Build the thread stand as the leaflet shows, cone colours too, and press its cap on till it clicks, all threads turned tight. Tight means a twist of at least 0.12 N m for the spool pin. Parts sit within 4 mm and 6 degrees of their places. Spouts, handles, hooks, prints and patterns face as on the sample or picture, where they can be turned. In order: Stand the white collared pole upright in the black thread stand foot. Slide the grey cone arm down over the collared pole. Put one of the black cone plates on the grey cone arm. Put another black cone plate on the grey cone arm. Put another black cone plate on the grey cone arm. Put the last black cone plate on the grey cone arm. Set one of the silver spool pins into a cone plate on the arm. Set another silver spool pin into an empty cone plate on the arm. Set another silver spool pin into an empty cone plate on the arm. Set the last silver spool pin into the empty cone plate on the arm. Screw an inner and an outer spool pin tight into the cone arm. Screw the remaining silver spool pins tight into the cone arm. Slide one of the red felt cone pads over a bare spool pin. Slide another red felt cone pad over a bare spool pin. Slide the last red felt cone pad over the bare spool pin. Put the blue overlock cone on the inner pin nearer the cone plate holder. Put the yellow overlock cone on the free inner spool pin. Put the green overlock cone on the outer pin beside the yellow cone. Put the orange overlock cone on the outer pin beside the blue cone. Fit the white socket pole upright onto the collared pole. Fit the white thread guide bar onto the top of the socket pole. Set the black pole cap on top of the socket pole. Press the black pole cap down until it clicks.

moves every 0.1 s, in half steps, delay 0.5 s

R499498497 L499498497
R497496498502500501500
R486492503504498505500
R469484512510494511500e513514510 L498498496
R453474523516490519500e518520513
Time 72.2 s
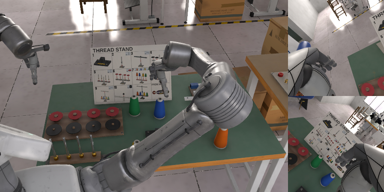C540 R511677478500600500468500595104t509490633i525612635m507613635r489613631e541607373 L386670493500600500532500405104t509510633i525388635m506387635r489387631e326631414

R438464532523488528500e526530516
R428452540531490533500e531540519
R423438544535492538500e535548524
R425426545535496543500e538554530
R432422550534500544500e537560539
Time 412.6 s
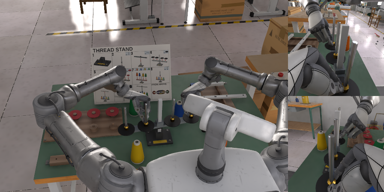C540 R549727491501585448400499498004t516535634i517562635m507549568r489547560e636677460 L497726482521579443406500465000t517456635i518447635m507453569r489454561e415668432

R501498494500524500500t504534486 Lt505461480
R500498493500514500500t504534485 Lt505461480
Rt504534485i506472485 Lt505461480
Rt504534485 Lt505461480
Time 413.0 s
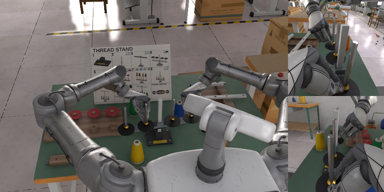C540 R549727491496585448400499506004t516534634i517562635m507549568r488547560e640677457 L497726482521579443406500465000t517456635i518447635m507451568r489453560e415668432

Rt504534485 Lt505461480
Rt502523492i503482492 L506504487t505463482i507533481r500500501
R499498494501498503500t501506499i501496499 L504502490500500500500t502478490i503518491m500501504r500501504
R499498494501496503500t500499500i500501500 L503500495t499502497i499492500m500501506r500501507
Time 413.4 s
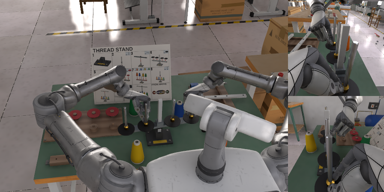C540 R549727491489585449402499520003t516535634i518560634m507548567r488547560e644676455 L497726482521580443406500465000t517456635i518447635m507451568r489453560e415668432

Ri500501500 L503500495t497516499i497478501m500501510r500503509
Rt500500499i500501500 Li497481501m500501508r500502507
R499500497i500501500 Lt497515501i498487500m500500502
R500496500t500498500i500504500 L498498503t499506500m500500502r500500502
R502480508500502500500t499494500i499509500m500499505r500498504 L494492513t500501500
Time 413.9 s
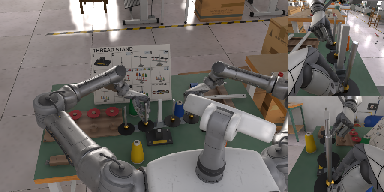C540 R549727491489585449402498519006t516533634i517561634m507549567r488547560e644676455 L497726482521580443406500465000t517457634i519445635m507452571r489455564e415669433

R502464515499504497500i499509501r500499505e491480506 L493484519
R503456511t500497500i499507501m499499508r501499506e491476506 L492474521
R502462504t500501500m499500505r501499506e494480506 L492468516
R502478501m499501504 L496468507
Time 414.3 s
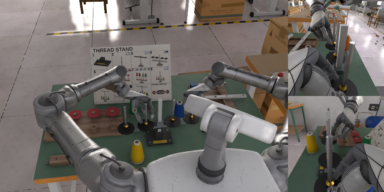C540 R549727490489585449402498518008t515531634i518563634m507549568r488547560e644676455 L497726482521579443406500465017t515473634i516427635m507453578r489457571e415669433

Ri500501500m500500502r500498504 L499474502
Rm500500502 L500484500
Rm500500502
Rm500500502r500500501
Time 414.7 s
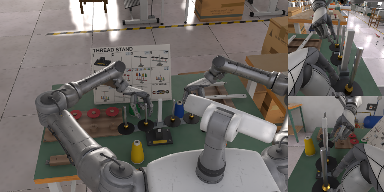C540 R549719493489585449402499520017t515527634i516573635m507547575r489545567e643672456 L496721486521579443406500465017t515473634i516426635m507453580r489457571e417667434

Rm500500502
Rm500500502
R499498497
R498498499
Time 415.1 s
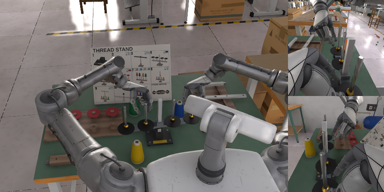C540 R550718493489585449402499520017t515528634i517574635m507547579r489543571e643671456 L496718487521579443406500465017t515473634i516426635m507453580r489457571e417666434

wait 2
R508476498502504501500 L489482503502496501500t500501500i500499500
R522454499502510501500 L473468509502494501500t499504500i500496500e494484494
R552448499503522502500 L447478521504488500500t499508500i500492500e487484487
R583454499507532504500 L426498532503482502500t498510500i500490500
R603460498507540507500 L413514538503478502500t498511500i500489500
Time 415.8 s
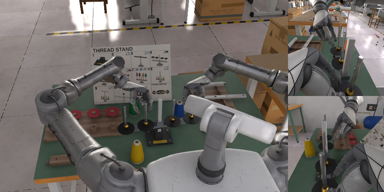C540 R549718493489585449402499520017t515528634i517574635m507547580r489543571e643671456 L496718487521579443406500465017t515473634i516426635m507453580r489457571e417666434

R607462493507542507500 L411524541505478503500t498511500i500489500
R603464489507540504500e579460403 L409528540505478503500t498511500i500489500
R597464487507536504500e563454405 L410528539505478503500t499509499i500491500
R583468488507532504500e550466416 L409528540504478505500e500512500
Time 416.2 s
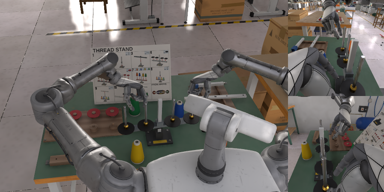C540 R560709494480586454406497534016t515528634i517574635m507547580r489543571e655665447 L485715492525581447410500457028t514480634i516418635m507453580r489457571e414663431

R570472489505528503500e537476429 L409530540504478505500e504514505
R555480494502522504500e524480446 L411530541504480505500e508518510
R538486495501516503500 L412532540504480505500e516524517
R521492496502510501500 L415534539504480505500e520522522
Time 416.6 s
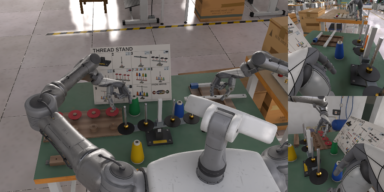C540 R581701493464588468421490560016t515528634i517574635m507547580r489543571e673656426 L466721501532583454418500442048t511493634i516405635m507453580r489457571e410667427

L422540534504480505500
R501498498 L441546527504484505500
L461552518502490504500
L481550507
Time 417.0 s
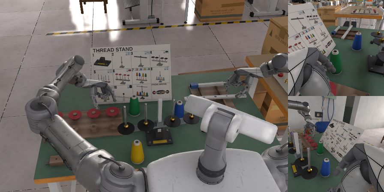C540 R594697492457587477433486573016t515528634i517574635m507547580r489543571e680651412 L446727510537585462429499430051t511495633i516403635m507453580r489457571e411670428

L494540501
L501522498502500501500
hold
hold
